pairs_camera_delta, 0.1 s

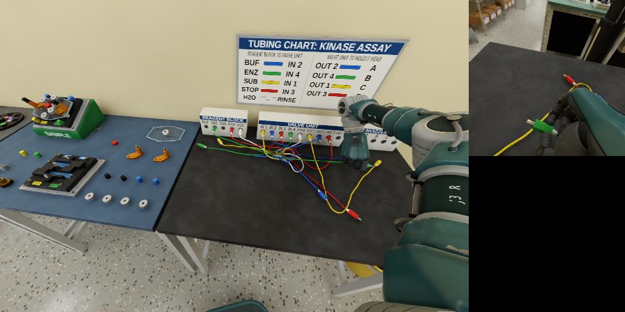R 459 41 628, 42 69 59, -34 72 -60, 1, tips 18 35 106, 19 58 106, 6 45 62, -10 43 56, -22 42 50. Base. Head -12 46. Camera 532, 0 -69 -72

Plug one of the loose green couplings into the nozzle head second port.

position x=+6 y=+1 z=-2 rotation rx=+0.4 ry=+0.0 rz=+0.0 grip=-1 thumb thumb_x=+1 thumb_y=+8 thumb_z=-4 index index_x=+1 index_y=-7 index_z=-4 middle middle_x=+0 middle_y=+0 middle_z=+0 ring ring_x=+0 ring_y=-1 ring_z=+0 little little_x=+1 little_y=+0 little_z=+0 | base forward=+0 left=+0 turn_left=+0.0
